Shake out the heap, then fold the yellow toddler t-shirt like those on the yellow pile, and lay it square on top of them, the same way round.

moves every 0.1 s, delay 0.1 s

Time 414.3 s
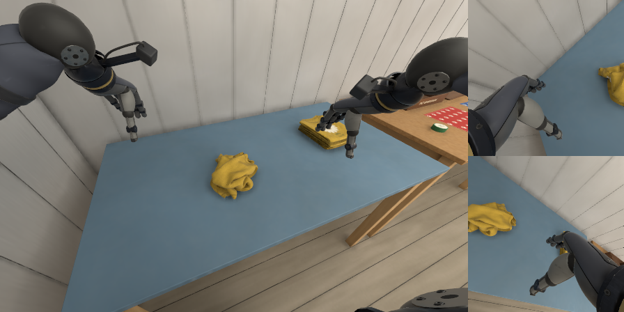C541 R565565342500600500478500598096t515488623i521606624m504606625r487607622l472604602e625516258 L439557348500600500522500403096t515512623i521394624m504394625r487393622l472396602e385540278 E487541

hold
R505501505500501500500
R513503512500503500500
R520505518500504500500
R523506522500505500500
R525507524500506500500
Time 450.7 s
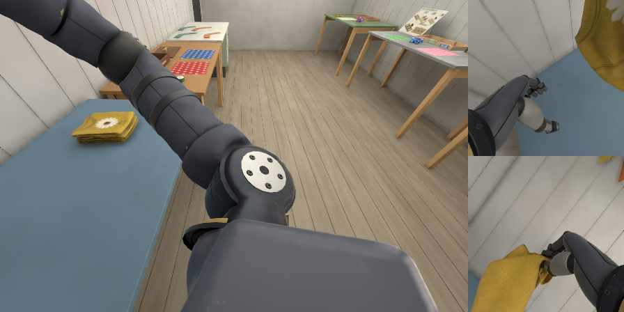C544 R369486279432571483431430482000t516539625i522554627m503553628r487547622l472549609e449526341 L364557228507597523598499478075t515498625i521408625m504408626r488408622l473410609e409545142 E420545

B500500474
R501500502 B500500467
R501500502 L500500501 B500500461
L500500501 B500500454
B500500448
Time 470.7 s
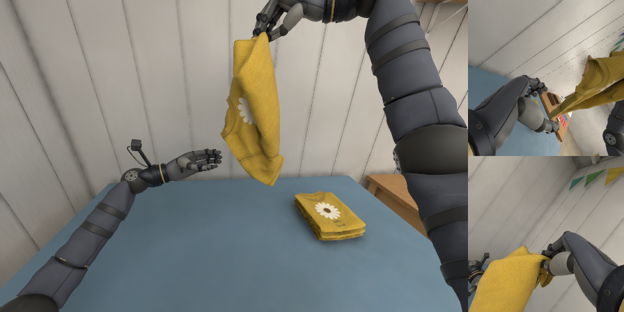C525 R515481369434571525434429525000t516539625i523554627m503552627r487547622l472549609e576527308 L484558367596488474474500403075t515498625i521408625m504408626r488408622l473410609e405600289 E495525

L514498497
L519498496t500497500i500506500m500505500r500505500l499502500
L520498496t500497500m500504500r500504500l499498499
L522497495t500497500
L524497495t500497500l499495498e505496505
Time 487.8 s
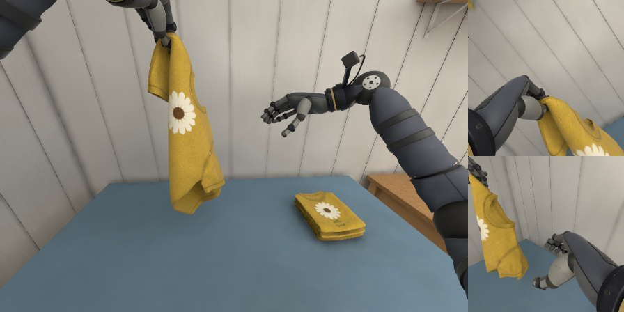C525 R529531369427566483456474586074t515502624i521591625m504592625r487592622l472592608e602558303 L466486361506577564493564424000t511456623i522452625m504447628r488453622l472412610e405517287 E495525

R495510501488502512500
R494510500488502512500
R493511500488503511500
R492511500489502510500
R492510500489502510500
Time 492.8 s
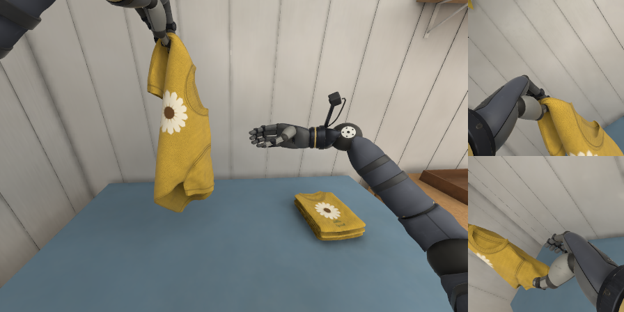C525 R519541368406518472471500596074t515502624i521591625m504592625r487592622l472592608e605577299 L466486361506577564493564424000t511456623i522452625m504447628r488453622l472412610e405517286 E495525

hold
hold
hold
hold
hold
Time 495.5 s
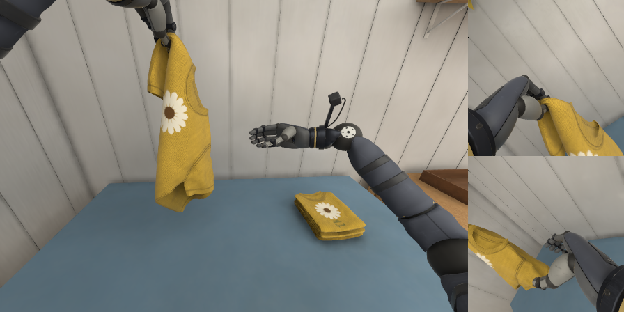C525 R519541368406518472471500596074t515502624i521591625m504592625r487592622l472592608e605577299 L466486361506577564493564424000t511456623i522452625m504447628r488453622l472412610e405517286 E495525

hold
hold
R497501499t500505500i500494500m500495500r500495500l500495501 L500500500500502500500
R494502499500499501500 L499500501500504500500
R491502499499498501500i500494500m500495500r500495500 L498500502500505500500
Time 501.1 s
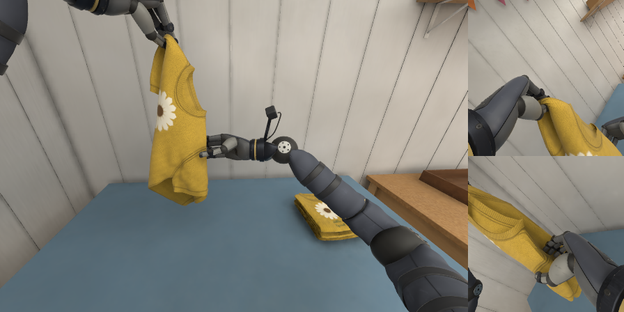C525 R478546359410509458458500591047t515515625i521577625m504577625r487578622l473585609e585581310 L466486365535577554459564435000t511456623i522452625m504447628r488453622l472412610e401527290 E495525

Rt500504500i500495500m500495500r500495500l500495500
Rt500504500i500495500m500495500r500495500l500494500
Rt500504500i500496500m500495500r500495500l500494500
Rt500504500i500496500m500495500r500495500l500494500
Rt500505500i500496500m500495500r500495500l500494500
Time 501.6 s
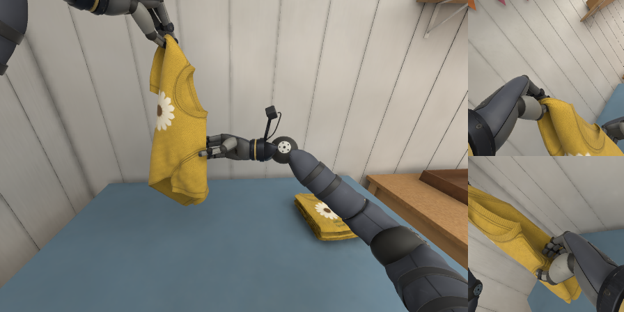C525 R478546359410509458458500591033t515521625i521570625m504569625r487570622l472577609e585581310 L466486365535577554459564435000t511456623i522452625m504447628r488453622l472412610e401527290 E495525

Rt500505500i500496500m500495500r500495500l500494500
Rt500505500i500495500m500495500r500495500l500495500
Rt500505500i500495500m500495500r500495500l500495500
Rt499505500i500495500m500495500r500495500l500495500
Rt499505500i500495500m500495500r500494500l500495500
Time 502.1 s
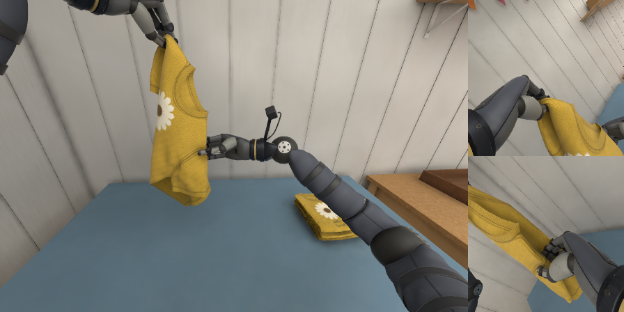C525 R478546359410509458458500591019t516528625i521563625m504561625r487562622l472569609e585581310 L466486365535577554459564435000t511456623i522452625m504447628r488453622l472412610e401527290 E495525

Rt500505500i500495500m500495500r500494500l500495500
Rt500506500i500495500m500495500r500494500l500495500
Rt500506500i500495500m500495500r500494500l500495500
Rt500506500i500495500m500494500r500494500l500495500
Rt500507500i500494500m500494500r500494500l500495500
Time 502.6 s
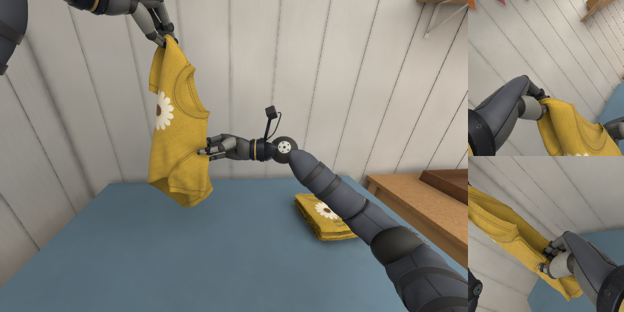C525 R478545359410509458458500591005t515535625i521556626m504554626r487553622l472561609e585581310 L466486365535577554459564435000t511456623i522452625m504447628r488453622l472412610e401527290 E495525

Rt500508499i500494499m500494499r500495500l500495500
Rt500510499i500493499m500494499l500495500
Rt501515495i499492497m500495497l500492500
Rt503532487i498484494m501490495
Rt506545475i497475488m502485491
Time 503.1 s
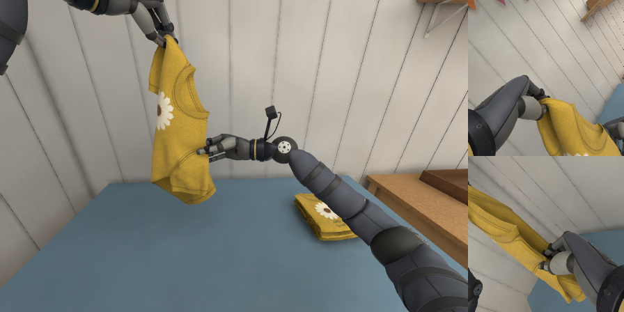C525 R478545359410509458458500591001t515537626i521553626m503552627r487547622l472552609e585581310 L466486365535577554459564435000t511456623i522452625m504447628r488453622l472412610e401527290 E495525

Rt506547472i497473486m502484491
hold
Rm503485492
hold
Rt506546473
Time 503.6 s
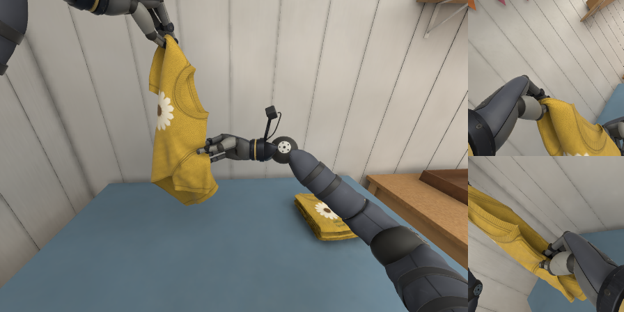C525 R478546359410509458458500591000t515539625i522553626m503551627r487547622l472549609e585581310 L466486365535577554459564435000t511456623i522452625m504447628r488453622l472412610e401527290 E495525

hold
hold
hold
hold
hold
hold
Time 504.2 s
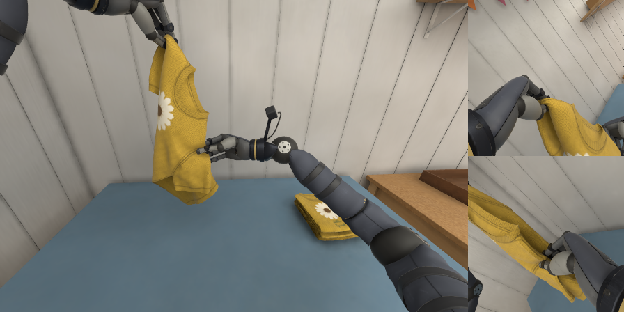C525 R478545359410509458458500591000t515539625i522553626m502551627r487547622l472549609e585581310 L466486365535577554459564435000t511456623i522452625m504447628r488453622l472412610e401527290 E495525

hold
R504497500502501498500 L498500499500499500500
R508495501504502496500 L495500499500498500500
R510493501505503494500 L494499499500497500500
R510493501506503493500 L494500498500496501500
R510492501507503493500 L493500498499496501500
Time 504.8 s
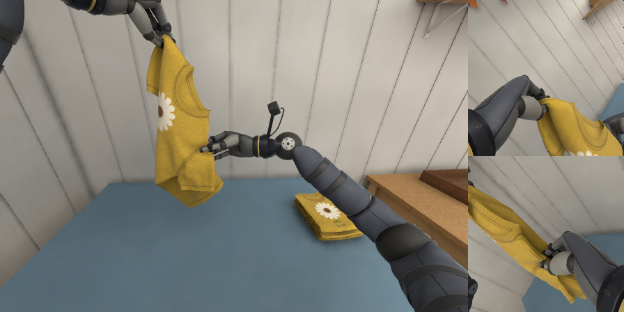C525 R480544360409516462461498592000t515539625i522553626m502551627r487547622l472549609e587577310 L464486365534577555461564434000t511456623i522452625m504447628r488453622l472412610e400527289 E495525

R510492501507503493500 L493501499499496500500
R511491502507504492500 L493501500500495500500
R512491501507504492500 L493501500500495500500e495497494
R512490501508504491500 L493501499499495500500
R512489501508504491500 L493501498499495501500
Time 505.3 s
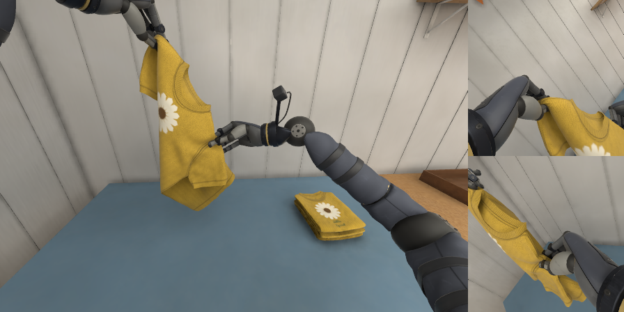C525 R486540361410533471466491594000t515539625i522553626m502551627r487547622l472549609e592569309 L460486365528577557466564431000t511456623i522452625m504447628r488453622l472412610e398526287 E495525

R512488502509504491500 L492501498500495501500
R511489502509505490500 L492502499500495500500
R510488502509505490500 L493503500499494500500
R511488502509505490500 L493503499499494501500
R511488502509505490500 L494503499500494501500
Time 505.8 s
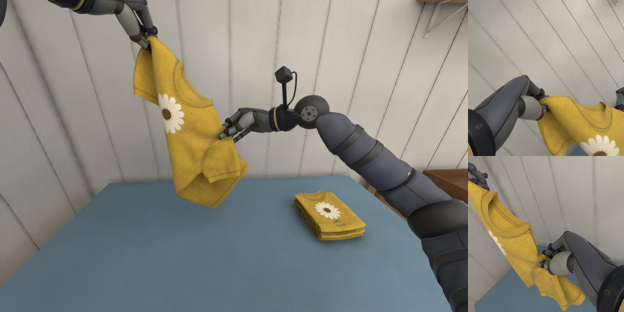C525 R493535362416553485472481594000t516539625i522554627m502551627r487547622l472549609e595559308 L456487364522578558473562427000t511456623i522452625m504447628r488453622l472412610e396525285 E495525

R510487501509505490500 L495503499500494500500
R509487501510505489500e502479497 L495503499499494500500
R509487501510505489500e501479497 L494503500499494500500
R508486501509506489500e500480497 L496503499499494500500
R508486502508508489500e498479497 L496504499499494501500
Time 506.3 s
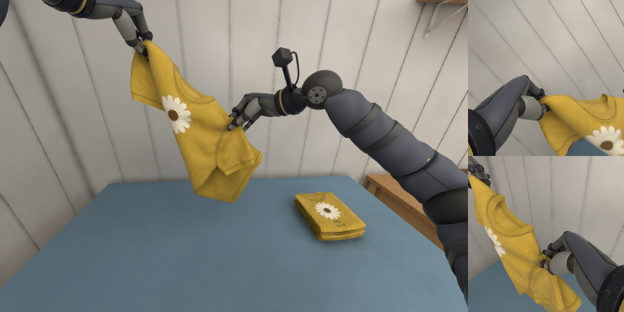C525 R499529364428569503476470592000t516540625i522554627m502551627r487547622l472549609e597550306 L452490364515579560481562424000t511456623i522452625m504447628r488453622l472412610e395525284 E495525

R507486502507509489500 L496505500499494501500
R506487501507509489500 L496506500499494500500
R506486501507509490500 L497507500499495500500
R506487502507508490500 L497508500499495500500
R506486502507508490500 L497509500499495500500
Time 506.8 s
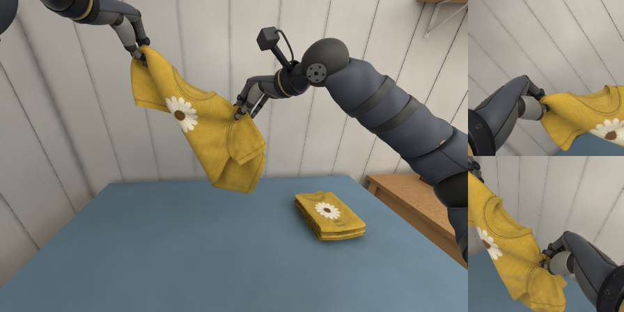C525 R503522366446580524484462591000t516540625i522555627m502551627r487547622l472549609e595539305 L450492364508580560489560421000t511456623i522452625m504446628r488453622l472412610e394524283 E495525

R505487502506508490500 L497510500499495500500
R504487501506508490500 L497510500499495500500
R503488501506508490500 L497509500499495500500
R503488501506508491500 L498509500499495501500
R504488502506507492500 L498509500500495501500
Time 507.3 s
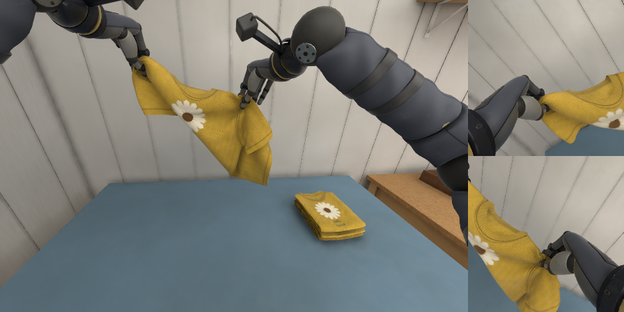C525 R507515367466585540489454588000t516541625i522555627m502551627r487547622l472549609e590529304 L448498364503581559497559419000t511456623i522452625m504446628r488453622l472412610e393525283 E495525

R503488502506506492500 L499509500499495500500
R502489502505506492500 L499509500499496500500
R501490502505506492500 L500509500499497500500
R501490501505506493500 L499508500499496500500
R502491501504506494500 L499508500499496500500
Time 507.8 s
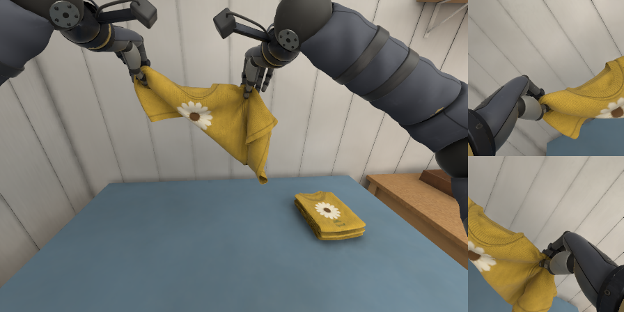C525 R509509369484584552492447584000t516541625i522555627m502551627r487547622l472549609e585522303 L447503364498582558503558418000t511456623i522452625m504446628r488453622l472412610e393526284 E495525

R502492501504505495500 L500507500500497500500
R501496501503503496500 L500504500
R500498500
R500499500500500500500
hold
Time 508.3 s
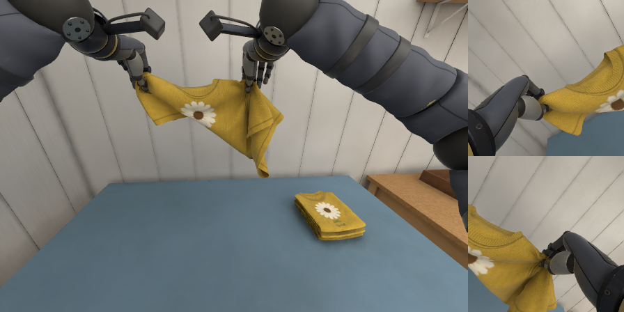C525 R509506370495582557493443582000t516541625i522555627m502551627r487547622l472549609e582519302 L447506365496582557506558419000t511456623i522452625m504446628r488453622l472412610e393527284 E495525

hold
hold
hold
hold
hold
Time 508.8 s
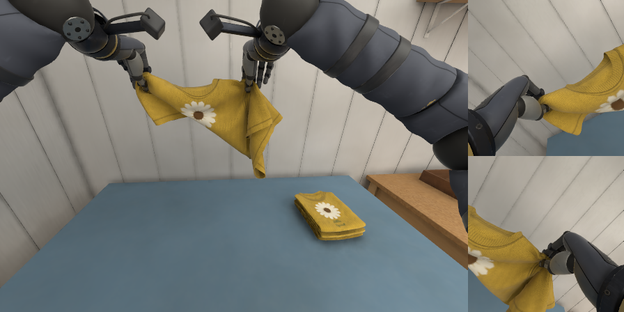C525 R509506370495582557493443582000t516541625i522555627m502551627r487547622l472549609e582519302 L447506365496582557506558418000t511456623i522452625m504446628r488453622l472412610e393527284 E495525

hold
hold
hold
hold
hold
R500503499498498502500e505501499 L500496499500501500500e499496497
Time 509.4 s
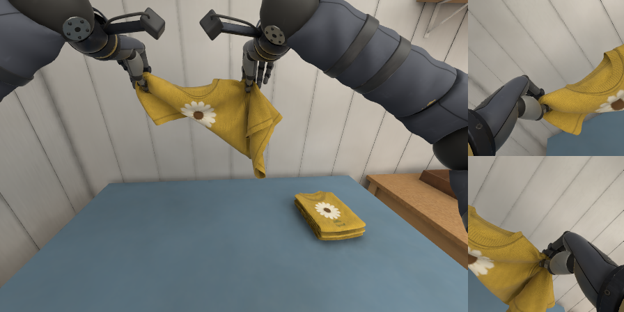C525 R509506370495582557493443582000t516541625i522555627m502551627r487547622l472549609e582519302 L447506365496582557506558418000t511456623i522452625m504446628r488453622l472412610e393527284 E495525

R499507498496495505500 L500493499500502500500
R498510497495494507500 L500490499500503500500
R498511498495494508500 L501490500501503500500
R497512499495493509500 L501490500501503500500
R496512498494493509500 L501489499501504500500
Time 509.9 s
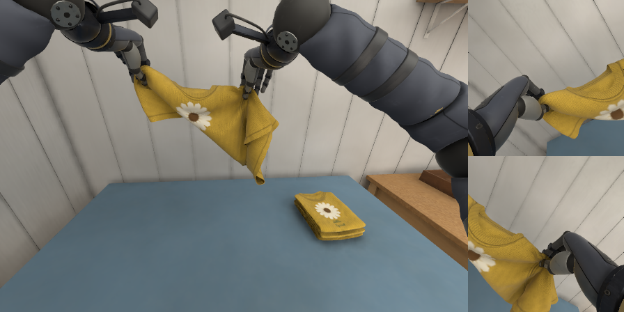C525 R508511369480585550492448585000t516541625i522555627m502551627r487547622l472549609e586523303 L447502364498581558503558419000t511456623i522452625m504446628r488453622l472412610e393526283 E495525

R496512497494492509500 L501488499501504500500
R495513497494492510500 L501489499501504500500
R495514497493492510500 L502489499501504500500
R494514498493491510500 L503489499501505500500
R493514498493491511500 L502490500501505500500
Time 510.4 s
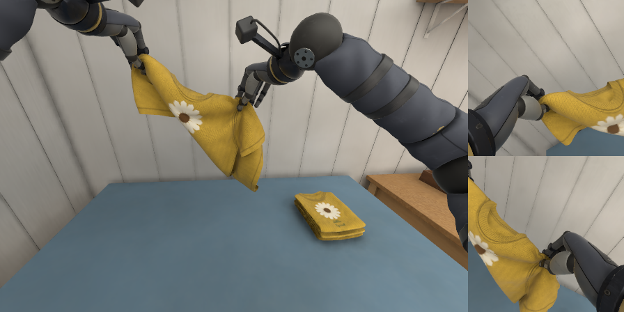C525 R504518367458584535487457589000t516541625i522555627m502550627r487547622l472549609e591532304 L448496364503581559496559420000t511456623i522452625m504446628r488453622l472412610e394524283 E495525

R492515497492490512500e508518502 L502490500501505500500
R492515497492490512500 L503491500501505500500
R492514497492490512500 L503491499501505500500
R491514497492490512500 L503493499501505500500
R491515498492490512500 L503494500501505500500
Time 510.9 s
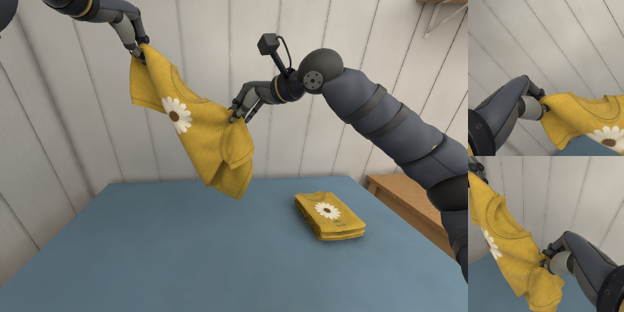C525 R499526365436576514479466592000t516541625i522555627m502550627r487547622l472549609e595543306 L450491364508580560489561421000t511456623i522452625m504446628r488453622l472412610e395523284 E495525

R490514497491492512500 L504495500500505500500
R489514497490494512500 L504495500500505500500
R488514497489494512500 L504496500499505500500
R488514497489494512500 L505496500499505500500
R487513497489494512500 L505496500499505500500
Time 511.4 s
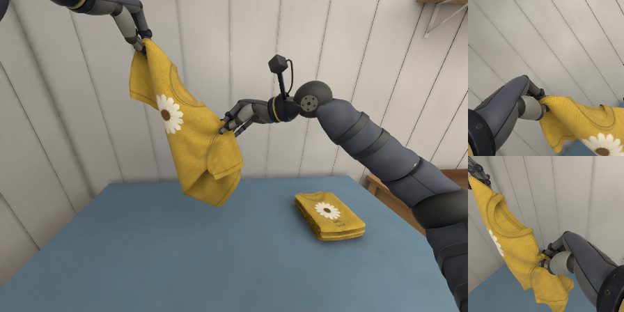C525 R492533362420559492473477594000t516541625i522555627m502550627r487547622l472549609e595554308 L452488364514580558481560422000t511456623i522452625m504446628r488453622l472412610e396523284 E495525

R487513496490494511500 L506496500499505500500
R487513496490495511500 L506497500499505500500
R487512497490495511500 L506497500500505500500
R486511497491495510500 L506498500499505500500
R486511497491495510500 L506498500499505501500
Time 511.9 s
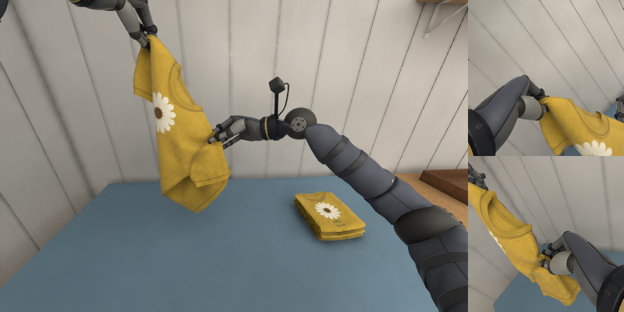C525 R485539360411538474467489594000t516541625i522555627m502550627r487547622l472549609e592566310 L456486364519581556474559424000t511456623i522452625m504446629r488453622l472412610e399523286 E495525

R487510497491496509500 L506498500499504500500
R487509496492496509500e492516501 L506498500500504500500
R488508496493496509500e492514501 L506499500500504500500
R488508497493496508500 L505499501499503500500
R489507498493496507500 L505499501499503500500
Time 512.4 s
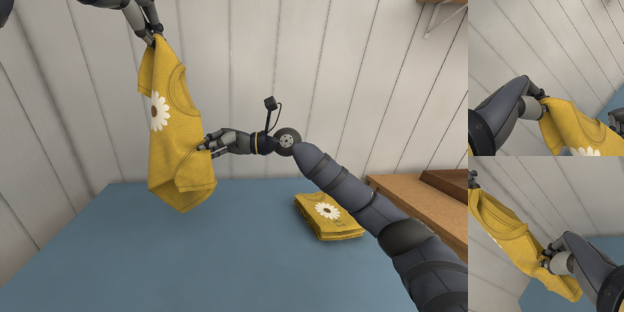C525 R478543358409518462461497592000t516541625i522555627m502550627r487547622l472549609e587575310 L459486364523582553468558425000t511456623i522453625m504446629r488453622l472412610e401522287 E495525

R491507498494497506500 L505499500499503500500
R494504498
hold
hold
hold
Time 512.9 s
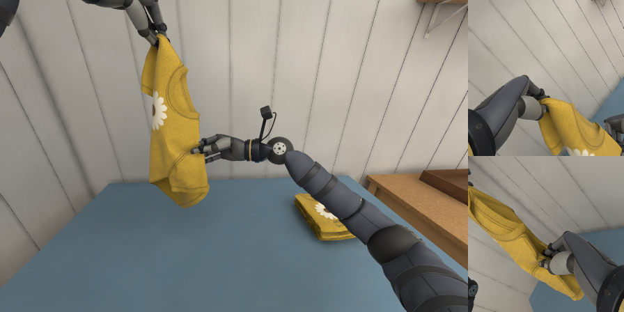C525 R474545357410509458458500591000t516541625i522555627m502550627r487547622l472549609e583580311 L461486365524582551465557425000t511456623i522453625m504446629r488453622l472412610e403522288 E495525

hold
hold
Rt506543474i496472486
Rt504531484i498481492m502494495r500505500l499505501
Rt501504496i499503499m501509498r500513500l499514501
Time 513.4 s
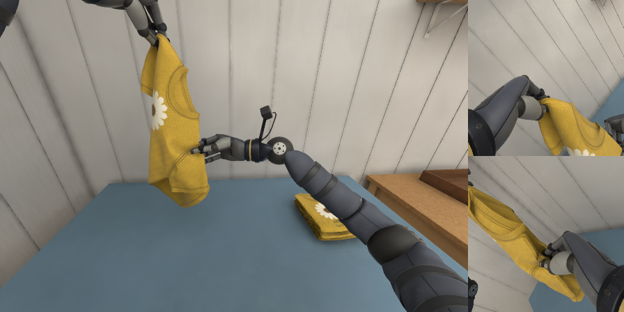C525 R474545357410509458458500591000t516541625i522555627m502550627r487547622l472549609e583580311 L461486365524582551465557425000t511456623i522453625m504446629r488453622l472412610e403522288 E495525

Rt500484500i500509498m501515500r500522500l500521501
Rt500480500i503513498m501519500r500519500l500516500
Rt499478500i502515498m501515499l501507499
Rt499491500i500509500m501507499l501505499
Rt500498500i500502500m500501500
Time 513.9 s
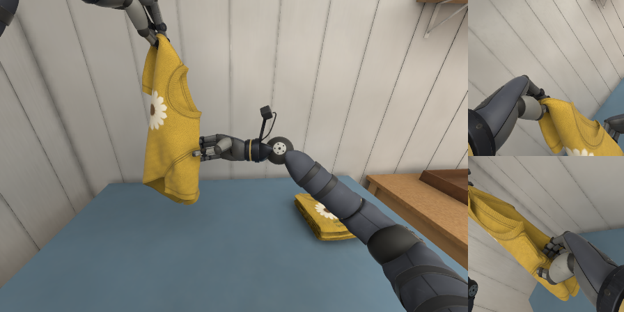C525 R474545357410509458458500591034t515522624i522571625m504571625r487571622l472569610e583580311 L461486365524582551465557425000t511456623i522453625m504446629r488453622l472412610e403522288 E495525

Rt500502501
Rt500502500
hold
hold
hold
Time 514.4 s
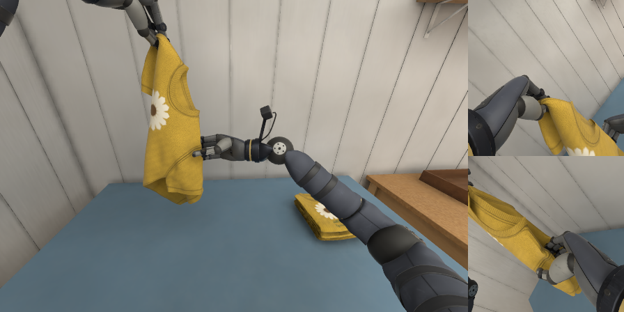C525 R474545357410509458458500591033t515523624i521571625m504571625r487571622l472573609e583580311 L461486365524582551465557425000t511456623i522453625m504446629r488453622l472412610e403522288 E495525

hold
R500499499
hold
hold
hold
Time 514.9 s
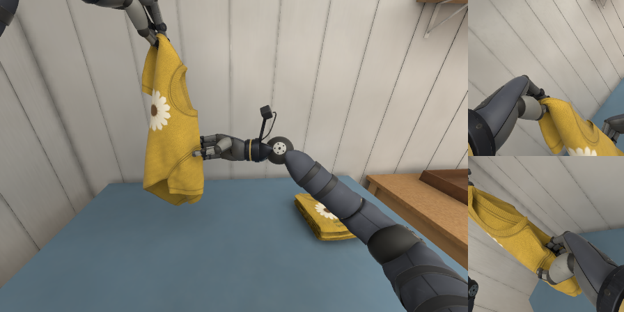C525 R474545357410509458458500591032t515523624i521571625m504571625r487571622l472573609e583580311 L461486365524582551465557425000t511456623i522453625m504446629r488453622l472412610e403522288 E495525

R500500500
hold
hold
hold
hold
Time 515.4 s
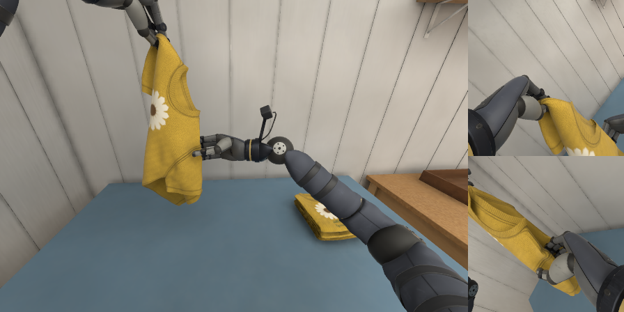C525 R474545357410509458458500591032t515523624i521571625m504571625r487571622l472573609e583580311 L461486365524582551465557425000t511456623i522453625m504446629r488453622l472412610e403522288 E495525

hold
hold
hold
hold
hold
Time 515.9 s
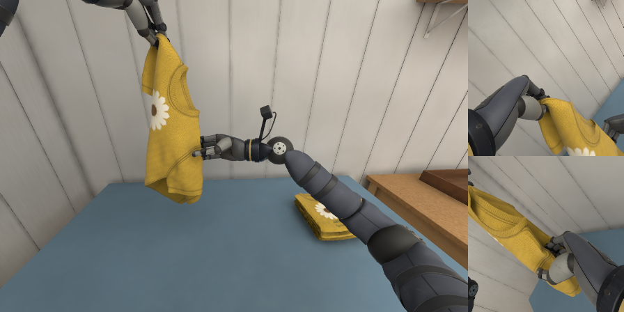C525 R474545357410509458458500591032t515523624i521571625m504571625r487571622l472573609e583580311 L461486365524582551465557425000t511456623i522453625m504446629r488453622l472412610e403522288 E495525

hold
hold
hold
hold
hold
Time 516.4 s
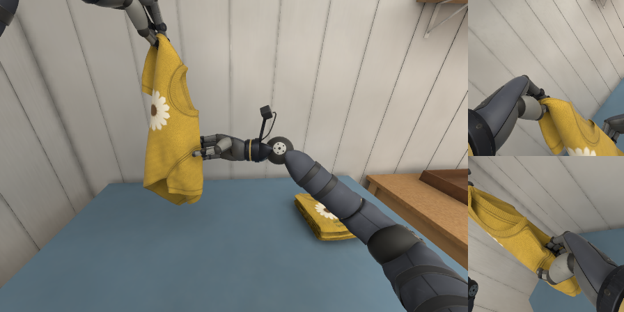C525 R474545357410509458458500591032t515523624i521571625m504571625r487571622l472573609e583580311 L461486365524582551465557425000t511456623i522453625m504446629r488453622l472412610e403522288 E495525

hold
hold
hold
hold
hold
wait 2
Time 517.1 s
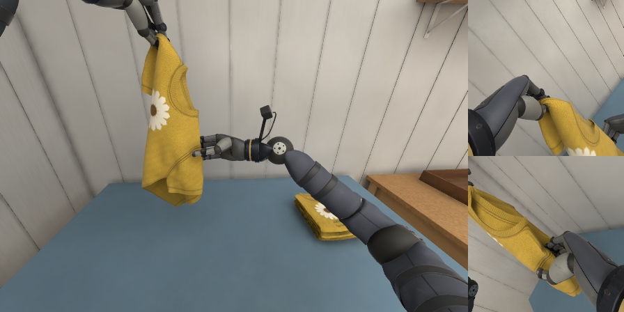C525 R474545357410509458458500591032t515523624i521571625m504571625r487571622l472573609e583580311 L461486365524582551465557425000t511456623i522453625m504446629r488453622l472412610e403522288 E495525

hold
hold
hold
hold
hold
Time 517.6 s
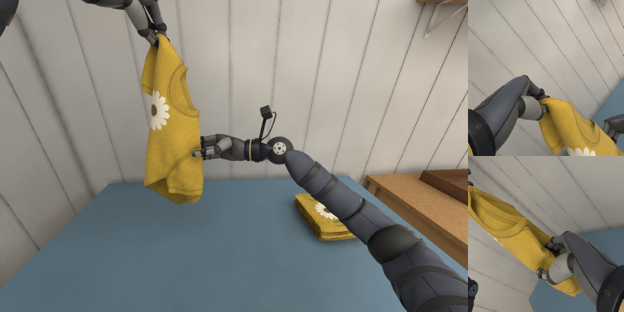C525 R474545357410509458458500591032t515523624i521571625m504571625r487571622l472573609e583580311 L461486365524582551465557425000t511456623i522453625m504446629r488453622l472412610e403522288 E495525

R502499498
R504499495
R505499494
R506498494
R505498494
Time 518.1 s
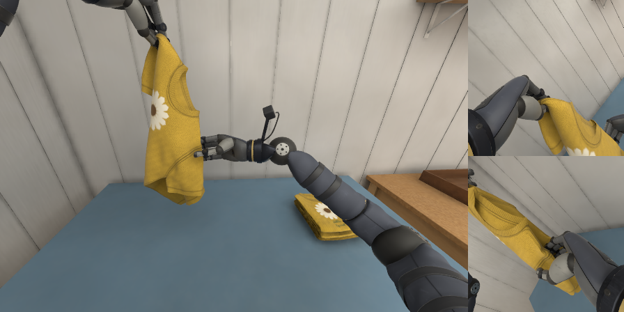C525 R476545355410509458458500591032t515523624i521571625m504571625r487571622l472573609e585580310 L461486365524582551465557425000t511456623i522453625m504446629r488453622l472412610e403522288 E495525

R504499495
hold
R501499499
hold
hold
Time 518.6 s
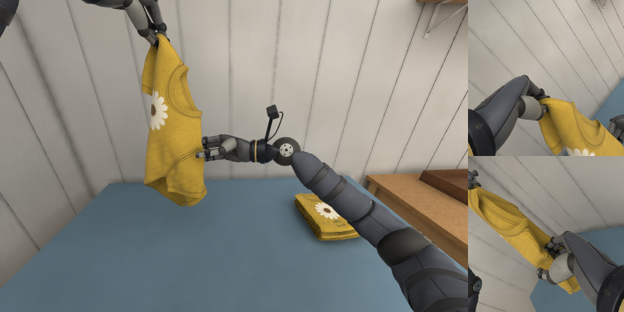C525 R477544354410509458458500591032t515523624i521571625m504571625r487571622l472573609e587580309 L461486365524582551465557425000t511456623i522453625m504446629r488453622l472412610e403522288 E495525

hold
hold
Rt500504500i500497500m500495500r500494500l500495500
hold
Rt500504500i500497500m500495500r500494500l500495500
Rt500504500i500497500m500495500r500494500l500494500
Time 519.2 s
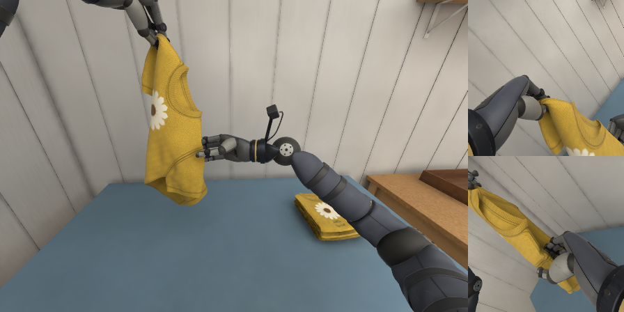C525 R477544354410509458458500591027t515526624i521569625m504567626r487567622l472569609e587580309 L461486365524582551465557425000t511456623i522453625m504446629r488453622l472412610e403522288 E495525

Rt500504500i500497500m500495500r500494500l500494500
Ri500496500m500494499r500494500l500494500
Rt500504500m500494499r500494500l500494500
Rt500504500i500496500m500495500r500494500l500494500
Rt500504500i500496500m500496500r500494499l501494500
